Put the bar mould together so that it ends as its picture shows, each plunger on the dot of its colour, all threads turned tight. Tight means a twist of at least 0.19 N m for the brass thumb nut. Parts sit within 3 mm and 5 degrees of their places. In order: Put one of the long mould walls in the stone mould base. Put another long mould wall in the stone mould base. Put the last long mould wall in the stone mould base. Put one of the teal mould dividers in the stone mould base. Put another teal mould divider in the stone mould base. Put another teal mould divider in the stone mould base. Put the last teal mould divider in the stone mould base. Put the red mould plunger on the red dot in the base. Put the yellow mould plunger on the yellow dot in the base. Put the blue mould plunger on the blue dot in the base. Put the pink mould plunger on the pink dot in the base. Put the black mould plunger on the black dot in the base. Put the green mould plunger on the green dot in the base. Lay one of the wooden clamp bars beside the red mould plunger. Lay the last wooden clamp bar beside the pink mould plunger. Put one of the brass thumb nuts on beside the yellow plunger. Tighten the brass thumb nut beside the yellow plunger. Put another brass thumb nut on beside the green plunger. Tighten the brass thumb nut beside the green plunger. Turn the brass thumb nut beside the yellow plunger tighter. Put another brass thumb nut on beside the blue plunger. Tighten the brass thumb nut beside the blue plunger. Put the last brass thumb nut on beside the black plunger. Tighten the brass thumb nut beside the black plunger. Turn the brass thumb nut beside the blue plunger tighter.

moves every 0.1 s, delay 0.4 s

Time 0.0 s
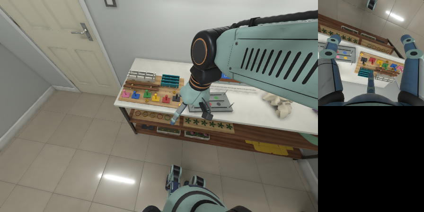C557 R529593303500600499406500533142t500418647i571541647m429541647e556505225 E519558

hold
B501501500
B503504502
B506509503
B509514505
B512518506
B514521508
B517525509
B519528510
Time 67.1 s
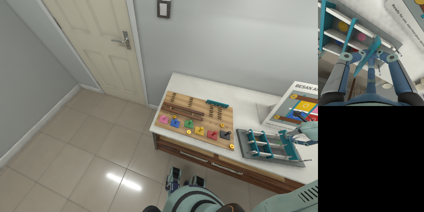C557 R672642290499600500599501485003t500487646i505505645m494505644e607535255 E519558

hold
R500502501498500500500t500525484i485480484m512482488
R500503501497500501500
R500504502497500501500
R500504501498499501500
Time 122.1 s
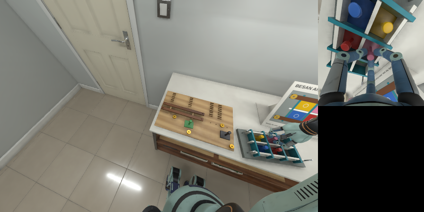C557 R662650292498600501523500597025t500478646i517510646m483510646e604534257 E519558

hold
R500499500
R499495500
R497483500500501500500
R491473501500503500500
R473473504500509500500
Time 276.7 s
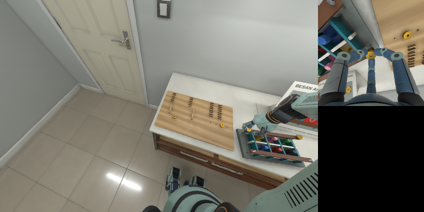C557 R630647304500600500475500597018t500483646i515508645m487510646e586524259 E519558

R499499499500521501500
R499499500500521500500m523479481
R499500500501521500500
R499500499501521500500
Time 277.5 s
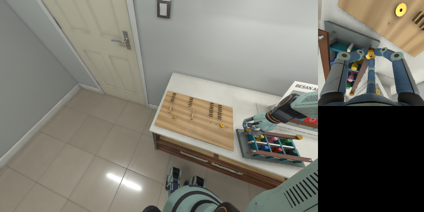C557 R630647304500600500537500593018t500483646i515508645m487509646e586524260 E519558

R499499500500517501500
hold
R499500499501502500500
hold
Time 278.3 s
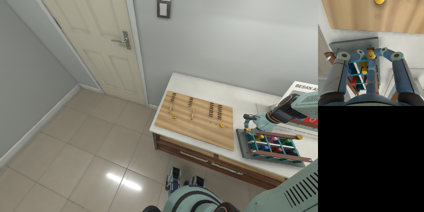C557 R630647304500600500572500569018t500483646i515508645m486509646e586524259 E519558

R499500500500518500500
R499499500500511500500
Rm522477481
hold
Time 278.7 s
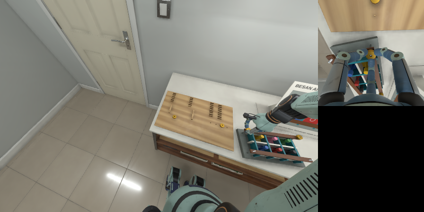C557 R630647304500600500582500558018t500483646i515508645m486509646e586524260 E519558

hold
R499500500500510500500
R499500500501519500500
R499499500501523500500
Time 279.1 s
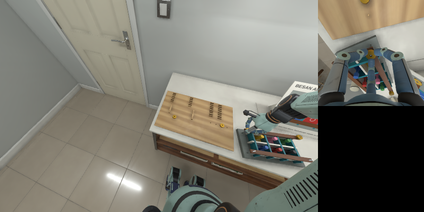C557 R630647304500600500589500547018t500483646i515508645m486509646e586524260 E519558

R499499500500522501500
R499500500500515500500i475487483m521477481
hold
hold
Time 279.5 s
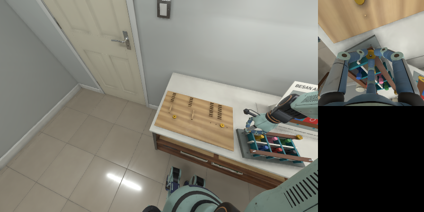C557 R630647304500600500595500530018t500483646i515508645m486509646e586524260 E519558

hold
R499499500500510501500
R499499500500519501500
R499500500500523500500
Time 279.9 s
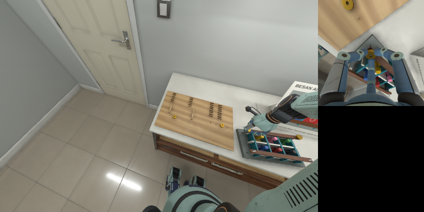C557 R630647304500600500599500513018t500483646i515508645m486509646e586524260 E519558

R499500500500522499500
R499499500501514500500
hold
R499500500500501500500m521476481
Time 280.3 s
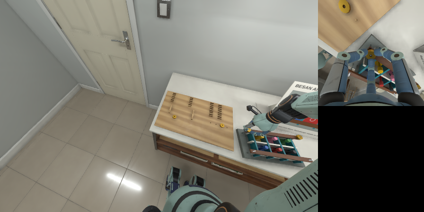C557 R630647304500600500600500495018t500483646i515508645m486509646e586525260 E519558

hold
hold
R499500500500510500500
R499500500500520500500
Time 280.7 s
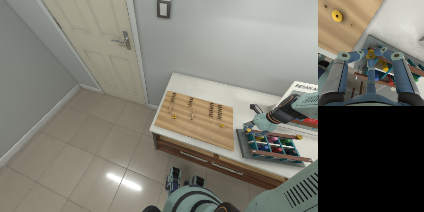C557 R630647304500600500598500479018t500483646i515508645m486509646e586524260 E519558

R499500500500524500500
R499499500500522500500i475488483m520475481
R499499501500513500500
hold
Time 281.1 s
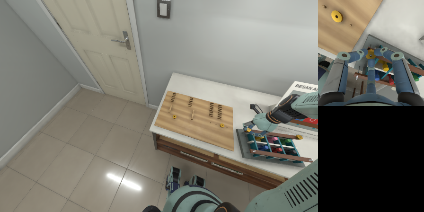C557 R630647304500600500595500470018t500483646i515508645m486509646e586524260 E519558

R499500500501502500500
hold
hold
R499500501500510500500
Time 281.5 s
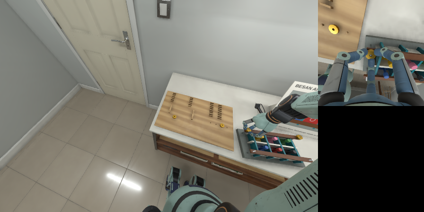C557 R630647304500600500585500447018t500483646i515508645m486509646e586525260 E519558

R499499501500519500500
R499499501500523500500
R499500501500523500500
R499500501500514500500
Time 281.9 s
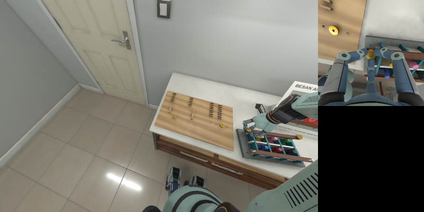C557 R630647304500600500584500445018t500483646i515508645m486509646e586524260 E519558

hold
Ri475489484m519474481
hold
hold
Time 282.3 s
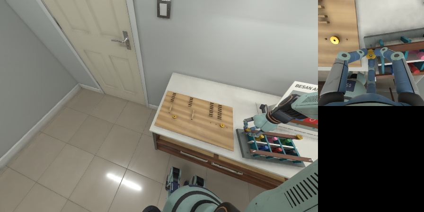C557 R630647304500600500563500422018t500483646i515508645m486509646e586524260 E519558

R499499501500513500500
R499499501500523500500
R499500501500517500500
hold
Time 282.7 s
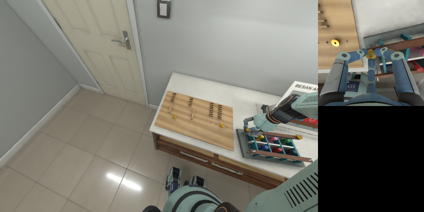C557 R630647304500600500562500421018t500483646i515508645m486509646e586524260 E519558

hold
Rt500518491i481492489m517480486
Rt500506498i493497497m506493497
Rt500499500i501500500m499500500
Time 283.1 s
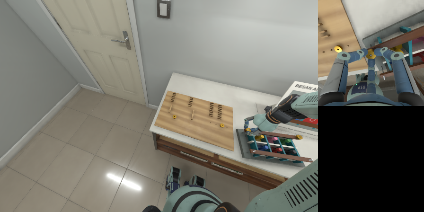C557 R630647304500600500544500410018t500483646i515508645m487509645e586524260 E519558

Rt500497500i502501500m497500500
Rt500495500i503502500m495501500
Rt500493500i505504500m492501500
R500500500i505504500m491502500
Ri503502501m495501501
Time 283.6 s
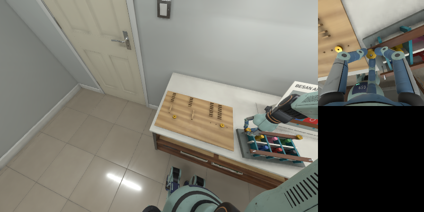C557 R630647304500600500543500410022t500481647i518509646m486512646e586524260 E519558

hold
hold
R500500500500486500500t500503499i497499499m503498499
R500500500500474500500t500506498i493496497m507496497
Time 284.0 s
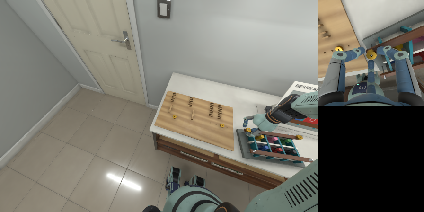C557 R630647304500600500543500410036t500474647i523513646m477513646e586524260 E519558

R500500500500480500500t500501500i499500500m501500500
Rt500498501
hold
hold
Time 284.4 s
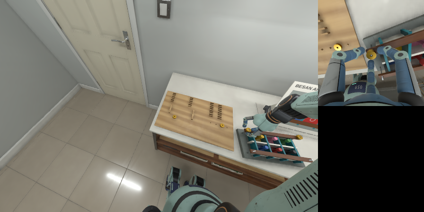C557 R630647304500600500559500420030t500477646i520511646m480511646e586524260 E519558

Rt500504500i496498500m504497500
hold
Rt500505500i496498500m504497500
Rt500505500i496498500m504498500
Rt500505500i500499500m504498500
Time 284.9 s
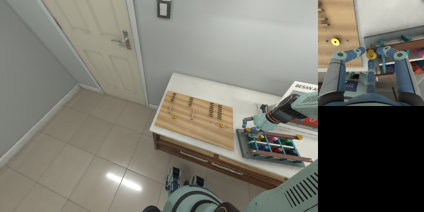C557 R630647304500600500564500423033t500475646i521512646m479512647e586524260 E519558

Rt500505500m501500500
Rt500507496i489493494m511494494
Rt500514492i479488488m519489488
Rt500515491i478488487m521487487
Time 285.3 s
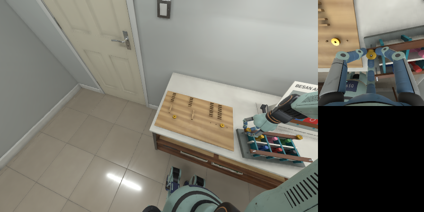C557 R630647304500600500564500423023t500481647i517510647m484509647e586524260 E519558

Ri479489488m520488488
R500499500500506500500
R500499500500517500500
R500499500500525500500
R500499500500528500500
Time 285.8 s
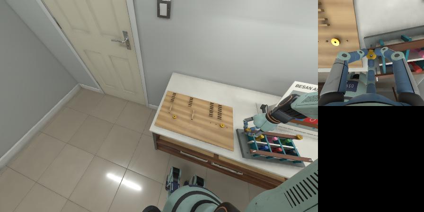C557 R630648304500600500564500423019t500484646i516509646m485509646e586524260 E519558

R500499500500522500500t500517491i475490486m519484486
R500499500500511500500t500519489i471491483m520480484
Rt500521488i468491481m521477482
R501499500m520477482
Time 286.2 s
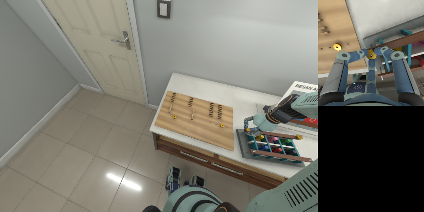C557 R630647304500600500542500409019t500483646i517507646m488511646e586524260 E519558

Ri468492481m519476482
hold
hold
Rt501521488i468492481m518474482
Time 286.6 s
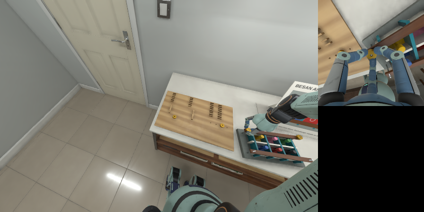C557 R630648304500600500528500404018t500483646i517506646m489512645e586524260 E519558

hold
Rt501521488i468493481
Rt501521488m518473482
hold
Rt500512494i482493491m511484491
Rt500501499i499498499m502499499
Rt500498500i502500500m499502500
Rt500497500i504502500m497502500
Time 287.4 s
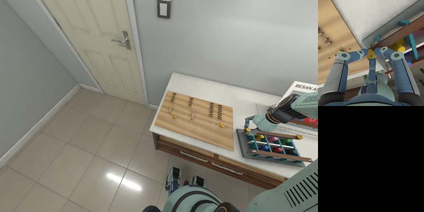C557 R630647303500600500529500404018t500483646i516509646m488511646e586524260 E519558

Rt500494500i505503500m493503500
Rt500493500i505504500m491501500
Rt500496500i503503500m493500500
hold
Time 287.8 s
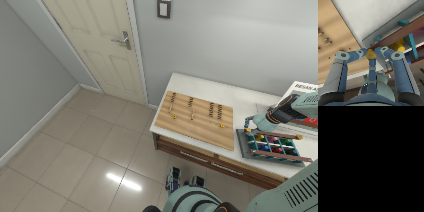C557 R630647304500600500528500404023t500480646i518509646m487513646e586524260 E519558

Rm499499500
hold
hold
R500500500500479500500t500501500i498499500m501498500
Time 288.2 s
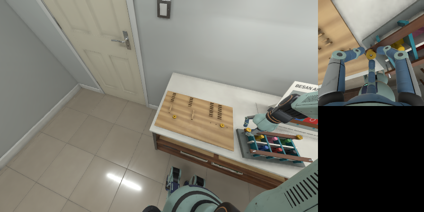C557 R630647304500600500528500404036t500474646i522512646m479514646e586524260 E519558

R500500500500461499500t500504499i494497498m506496498
R500500500500470499500t500501500i498499500m502499500
Rt500505499i494497498m506497498
Rt500499501i503502501m497502501
R500500500500500501500t500498501
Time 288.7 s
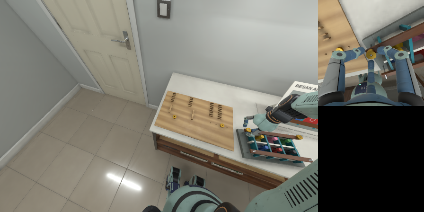C557 R630647304500600500554500416032t500476646i521512646m480512646e586524260 E519558

hold
Rm498501501
Rt500505500i497498500m503498500
Rt500505500
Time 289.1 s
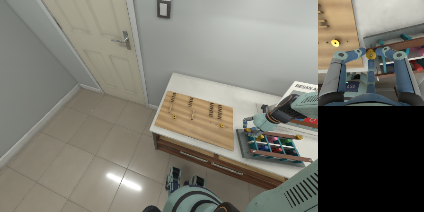C557 R630647304500600500562500422031t500476646i520512646m480512646e586524260 E519558

Rt500505500m504498500
Rt500505500i497498500m503498500
Rt500505500i497498500m503498500
Rt500499500i497498500m504498500
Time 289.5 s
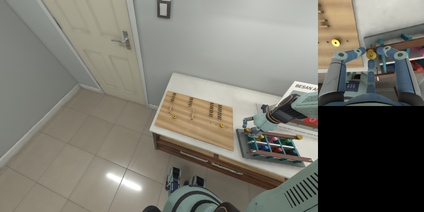C557 R630647304500600500562500422028t500479647i520511646m481511646e586524260 E519558

Rt500499499i501501500m504498500
Rt500510496i490494495m509494495
Rt500519492i480489489m519489488
Rt500518491i479488488m519489487
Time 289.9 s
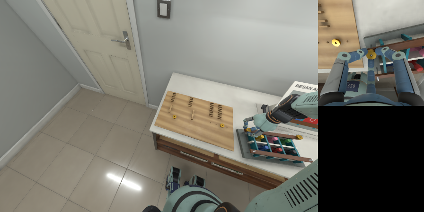C557 R630647304500600500562500421023t500481647i518510647m484509647e586524260 E519558

R500500500
Ri481489489
R500500500500502500500t500516492
R500500500500512500500
R500500500500522500500
R500500500500527500500
R501499500500526500500i479491489m516486489
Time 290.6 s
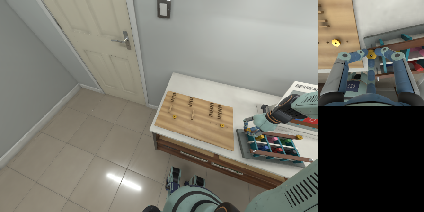C557 R630647304500600500562500421019t500484646i516509646m486509646e586524260 E519558

R501499500500517500500t500519490i476491486m517483487
Rt500521489i472491484m518480485
Rt500523487i470491481m520477482
hold
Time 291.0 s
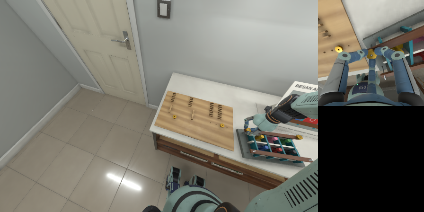C557 R630647304500600500534500406019t500484646i518507646m488512645e586524260 E519558

Ri469492482m519476483
hold
Rm518475483
hold
Ri469493482m518474483
hold
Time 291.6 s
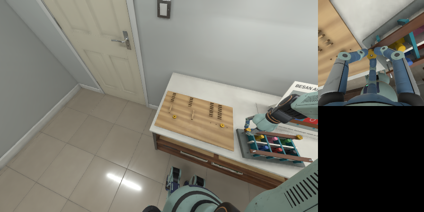C557 R630647304500600500525500403018t500484646i517507645m489512645e586524260 E519558

Rm517473482
hold
hold
Rt501524486i470493482m518473482
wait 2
Rt501520489i474491485m518482485
Rt500508496i489495495m510499496
Rt500497501i502498500m494514507
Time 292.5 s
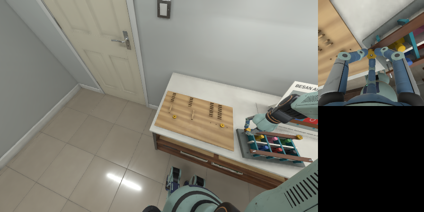C557 R630647304500600500525500403018t500484646i516509645m487510646e586524260 E519558

Rt500495501i504499500m491516507
Rt500493501i505500500m490517507
Rt500491500i507502500m487520507
Ri507502500m489517504
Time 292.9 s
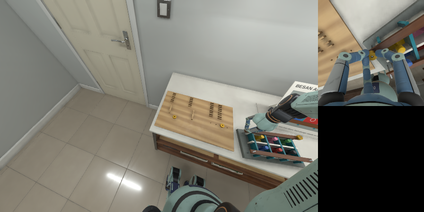C557 R630647304500600500525500403015t500486645i514512646m490490639e586524259 E519558

R500501500t500496500i503501501m496511502
Rm500504500
Rm502500500
hold
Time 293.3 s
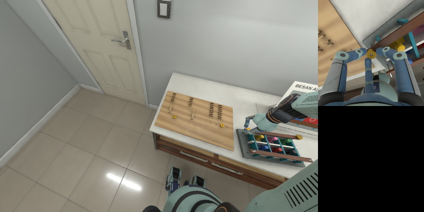C557 R630647304500600500524500403031t500476646i521513646m479508646e586524260 E519558

hold
R500497500t500498500i501501500m499500500
R499493500500499500500
R496484501500495500500t500499500
R489476503500489500500
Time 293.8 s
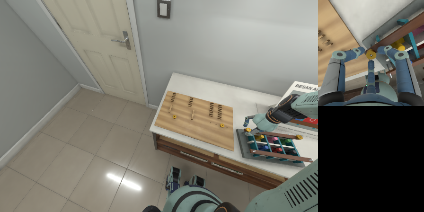C557 R630647304500600500525500403037t500474646i523513647m477514647e586524260 E519558

R472479508500474500500
R457486513500460500500
R449494515500452500500
R449498514500451500500
